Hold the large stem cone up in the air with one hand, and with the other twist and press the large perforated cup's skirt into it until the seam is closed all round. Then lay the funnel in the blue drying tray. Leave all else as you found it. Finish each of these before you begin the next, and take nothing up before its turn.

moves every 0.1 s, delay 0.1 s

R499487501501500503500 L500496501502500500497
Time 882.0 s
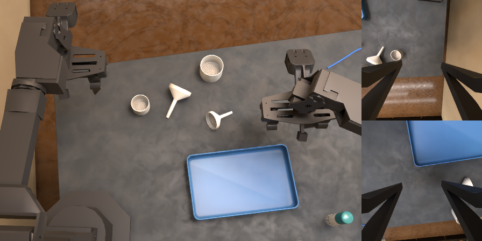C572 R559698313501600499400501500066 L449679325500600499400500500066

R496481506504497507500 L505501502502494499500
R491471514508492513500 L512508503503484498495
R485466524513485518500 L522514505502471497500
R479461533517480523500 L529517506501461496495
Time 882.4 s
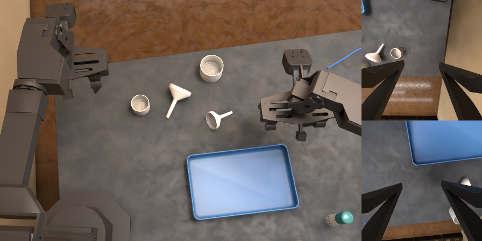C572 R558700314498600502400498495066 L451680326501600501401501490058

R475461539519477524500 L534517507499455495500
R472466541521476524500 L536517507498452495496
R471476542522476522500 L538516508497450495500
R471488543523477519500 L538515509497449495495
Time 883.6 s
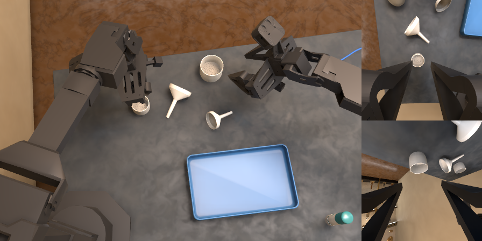C572 R533697348439569538438487422066 L481694332514599500511498401030

R489512513515493507500 L535519507491450495500
R494505508 L529529503489450495500
L521534500490455496500
R499496503502500502500 L513534497491464497500
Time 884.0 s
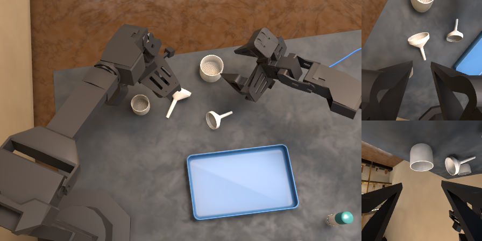C572 R528702353430557543448499415066 L492701334520598499567485427030

L508525497494476498500
L505515498
L503507499499494499500
R500494502
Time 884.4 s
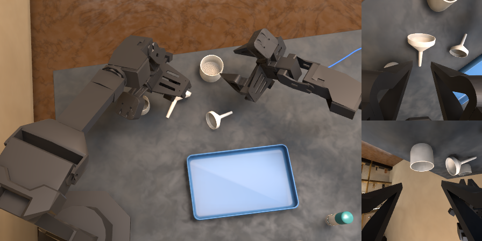C572 R528703353429556543448500415066 L494709334522598497583480448030

hold
R497494503501500502500 L503505500500500500500
R492494505501500503500 L504513500500501500500
R488499506 L506525500
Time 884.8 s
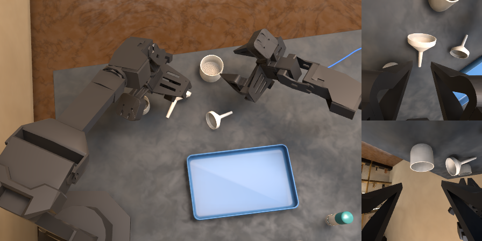C572 R528703353429556543448500415066 L494710334522598498584480449030

R485505506 L508535499
R485510505501500502500 L508537499
R486510503 L508532499
R489504502 L506523499
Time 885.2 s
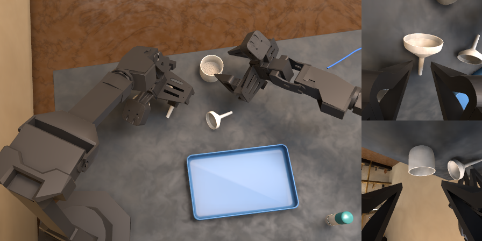C572 R525707354429556543447499415066 L496718334522598497584480449030

hold
hold
hold
L501500500500501499469
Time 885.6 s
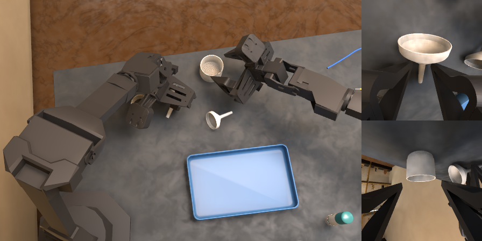C572 R523711355429556543448499415066 L497724334522598497584480449030

L501500500
hold
hold
hold
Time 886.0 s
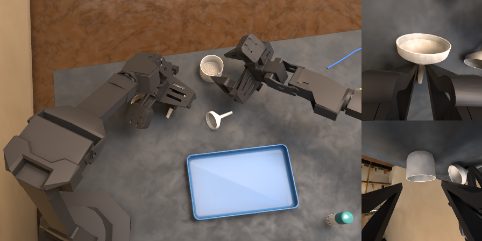C572 R523711355429556543448499415066 L497724333522597497583479448009

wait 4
R495490501
R493493503
R490498505 L499489500502500498500
R487504507 L498472501503502496500
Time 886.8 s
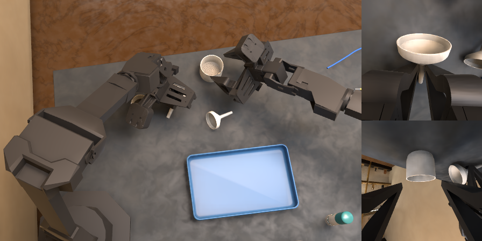C572 R523712355429556543448499415066 L497724333522597497583479448008

R486507508 L497453501505504493500
R486509508 L498434504508506490500
R487507508 L499432505509506489500
R489503507 L500439505509505490500
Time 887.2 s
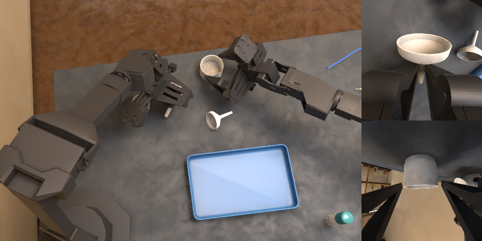C572 R520716357429556543448499415066 L496718332526597496580477445008

R492498505 L500454504507503492500
R494493504
hold
hold
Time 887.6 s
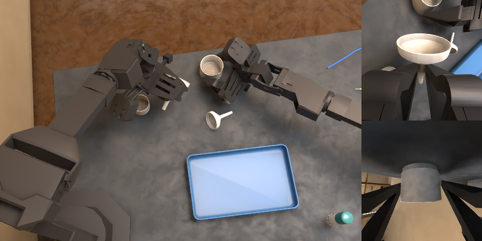C572 R518720358429556543448499415066 L496706332532595499576473440008

R498488502501501502460
R498487502501501502460
R498487502501500502460
R497487501501500502460
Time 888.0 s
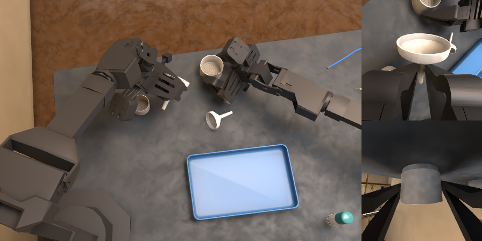C572 R518721359429556543447499415057 L495706332533594499575473440008

R497487501502500502490
R497487502501500502490 L506484500505501496500
R497487501501500502490 L514486493505503494500
R499474501502499503500 L524485484506506491500
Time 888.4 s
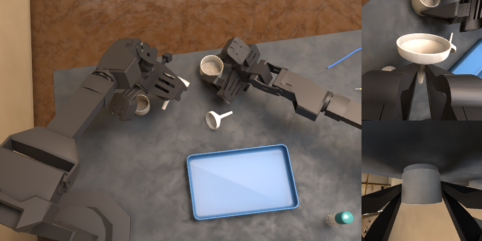C572 R518721359429556543447499415054 L496705332533594499575473440008

R502453500503499506500 L534484476507509488500
R508435497503498507500 L540481473508510486500
R513418494503498509500 L543478472508510484500
R518403493502497512500 L544481474508510484500
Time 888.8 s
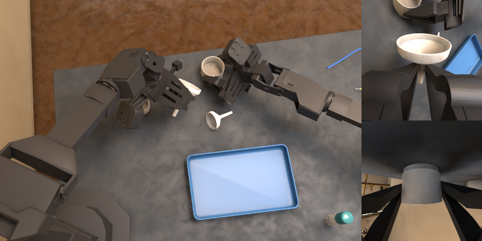C572 R519721357429557542449499414054 L503704327542591499568468433008

R523396490502496514500 L544486478507510485500
R529399486500494516500 L545488486507509485500
R534404482498492517500 L547487494508509485500
R538406480497491518500 L548487500509509485500
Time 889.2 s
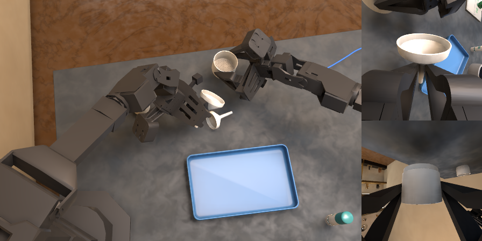C572 R525705353424553537454495411054 L516702319554584499555463425008

R540407480496492519500 L548489505509509485500
R541408479496492520500 L547489511509508485500
R541409478496491520500 L547490515509508485500
R541411478496491519500 L546491517509507485500
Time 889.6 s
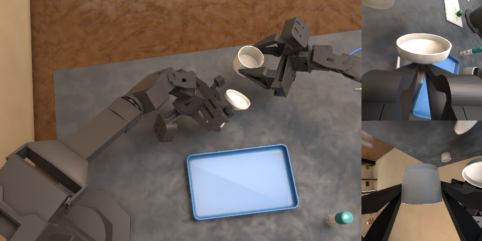C572 R536688347414544526465486407054 L530699319566575499540463416008

R541414478496490518500 L546491518509507485500
R534428479497491516500 L540488518508506486500
R525447480499492514500 L532483516507505487500
R513473483499494511500 L523479513506504489500
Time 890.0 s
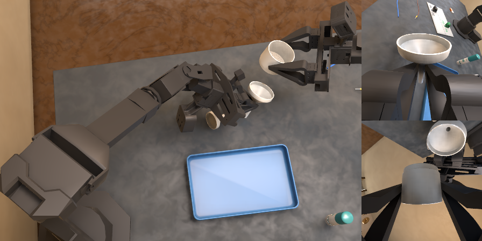C572 R547671340406532514478475406054 L542698324576565499528466410008

R503497486498495507500 L516477510505503491500
R499503490498497504500 L511479507504502494500
R499502493
hold
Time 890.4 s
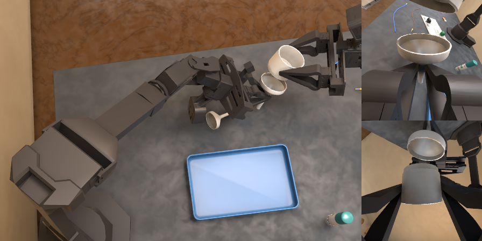C572 R549669337404526508485472405054 L548694327581558499522469408008

hold
R498497498
R498496500499499500500
R497495502498498499500
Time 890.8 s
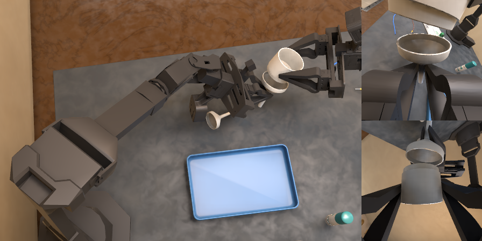C572 R549671336404526507485471405055 L548693327582557500521469407008

R496494502498498498500
R496495503498498498500
R497497501498498499500
R497498499498497500500
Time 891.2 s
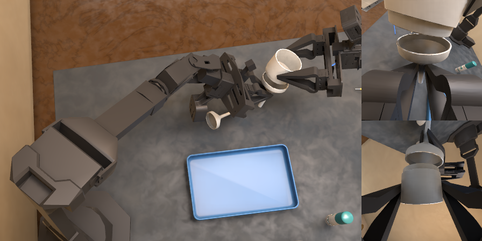C572 R548672336404529505486468406055 L548693327582557500521469407008

R497496498
hold
hold
hold
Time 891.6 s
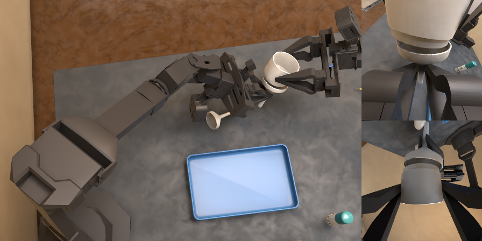C572 R548674335405531502487466407056 L548693327582557500521469407008

R499492500500500501500
R499494500500499500500
R499494498
R499494497499498501500
R499493496499498501500
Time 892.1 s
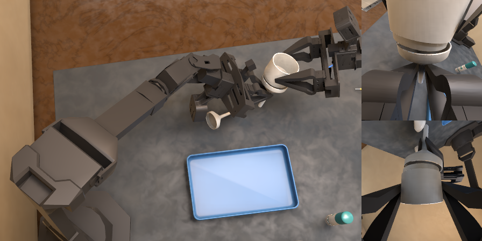C572 R548674335405532501487465407056 L548693327582557500521469407008

R499493495498498501500 L502492502501500498500
R498495496497498501500 L502491502
R498497496496499501500 L502489503501500497500
R497499496495499500500 L502488504
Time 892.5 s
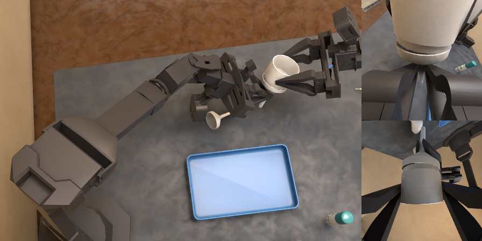C572 R548675334405532499489462408056 L548693327582557499520470407008

R496501495495500500500 L502487505501499497500
L502487506
R496500496498499500500
hold
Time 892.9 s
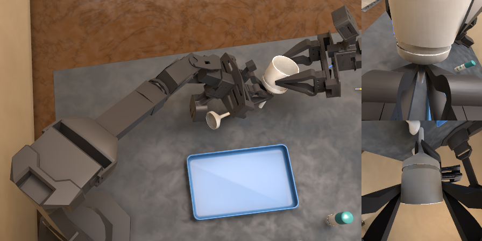C572 R548675334405532498488458410056 L548693327582557499520469407008

hold
R497497497500493502500 L502483504502499497500
R497494497501487504500 L501479502503499496500
R497494496503482507500 L501477502
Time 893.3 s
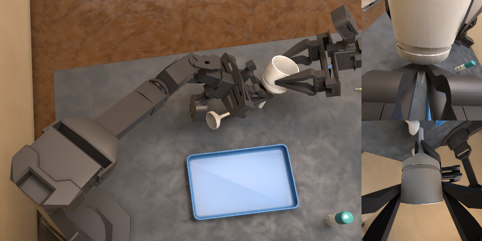C572 R548675334405532496490457410056 L548693327582557499520469407008

R496495494505479510500 L501475503504499495500
R496497493505478511500 L502473503
R495499491505477511500 L502471504
R496503490505478509500 L502470505504499494500
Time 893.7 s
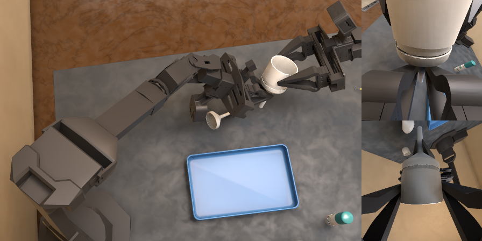C572 R547674333406524478512462408056 L548693327582557499520469407008

R496506487505479508500 L502467505505499494500
R496510485504482505500 L503465506506498493500
R495514484503485502500 L503462508
R494518482502489499500 L503460509506497492500
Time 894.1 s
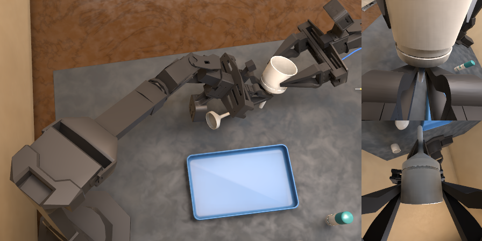C572 R547674332409517462531468411056 L548693327582557498520469407008

R493522481501491497500 L503458509
R493526479500493495500 L504455510506497491500
R493530477500493494500 L504454511507496490500
R492532476 L504452512
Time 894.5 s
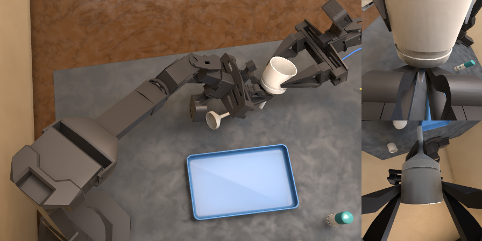C572 R547675332410516458535469412056 L548693326582557498520469407008

R492534476499494493500
R491536475497497491500
R491537475495501488500
R491536476495504487500
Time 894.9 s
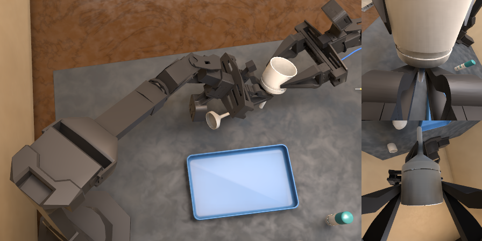C572 R547675332410516459534468412057 L548693326582557498519470407008

R492534477495505486500
R492532477496503488500
hold
R493532476
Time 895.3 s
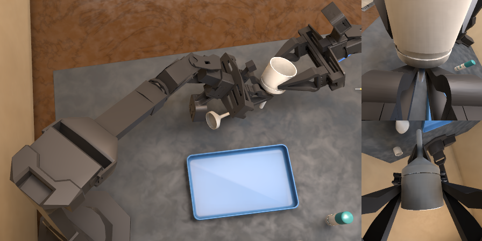C572 R547676332408519467525463410056 L548693326582557498519470407008

hold
R492532476498495491500 L504451512
R490534475498496487500 L504448513
R488537474497498481500 L504445514508496489500
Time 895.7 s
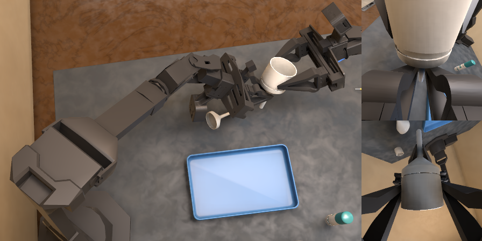C572 R547676332407520469522462410056 L548693326582557498520469407008

R489544471496501478500 L504442515508496488500
R491550469495504477500 L504439516509496487500
R493551468495507478500
R494552467495507479500
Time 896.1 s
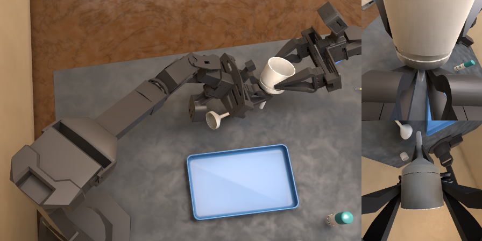C572 R546677332408529475512459410056 L548693326582558498520469407008

R495552468495504481500 L505439516510495487500
R494547468496501484500
hold
hold
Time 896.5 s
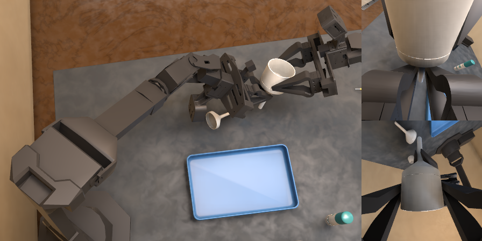C572 R546678332408537487495456410056 L548693326582558498519469407008

R494529477497495494500 L504452511507497490500
R494513486499496498510 L503464507505498493500
R496502492500497501500 L502474504503499495500
R498488500501499503500 L500484500502500498500
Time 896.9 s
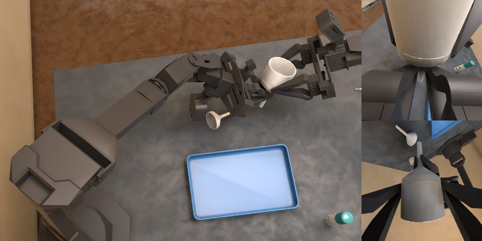C572 R546680331409539488493456411060 L548692327582557498520469407008

R502475508502502506500 L500493497
R504473509 L500494497
R510462508 L500496497501501499500
R518451508503501505500 L500499497500501500500
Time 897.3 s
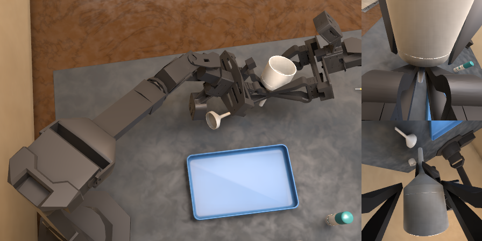C572 R546681331409538486494455411066 L548691327582557499520469407008

R528440509 L499507495500501501500
R538433509505501506500 L497515491499501503500
R547440499506500506500 L495511485501502507500
R553451488 L493501480503502511500
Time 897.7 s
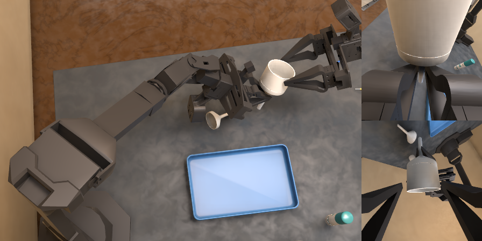C572 R553673334408537487494454411066 L547694326581558498519469407008

R551461482 L493492477506504514500
R543467481504500505500 L494481476508506515500
R529472486 L493479475509507516500
L493481475509508517500
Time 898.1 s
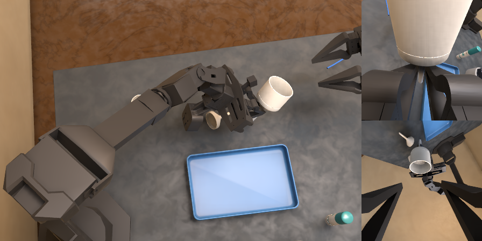C572 R565668330408537487495456410066 L545698320571570496521473406008

R509477494 L492483475508508517500
L492485476508508517500
L492488476507508518500
L491491476506508519500
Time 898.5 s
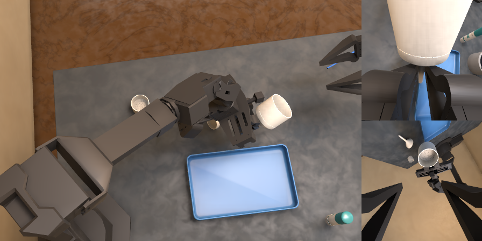C572 R569667329408536487495456410066 L541699311551586494519482404008

L491495475505509520500
L491500475503509520500
L491501475502509521500
L492502475502509521500
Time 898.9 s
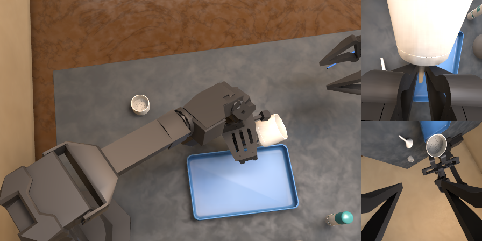C572 R569667329408536487495456410066 L537700303529595493514488402008

L491503475502508521500
L491503475502508520500
L491508476501508520500
L492515477500509520500
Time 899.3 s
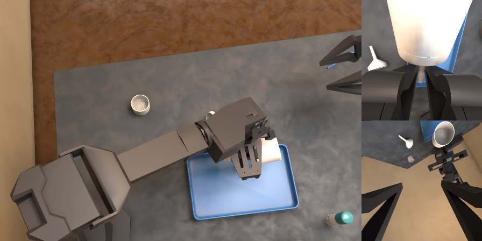C572 R569667329408536487495456410066 L533703295506600492509492401008

L491526478499508520500
L491533479499508519500
L492534482499506516500
L493529486500505513500
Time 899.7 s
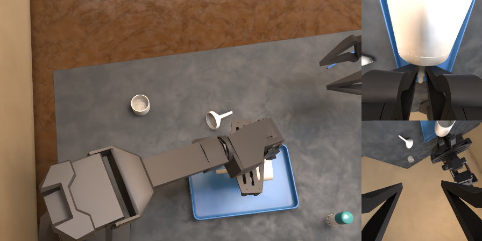C572 R569667329408536487495456410066 L530711288484598492502492400008

L495519491
L496510495500502505500
hold
hold
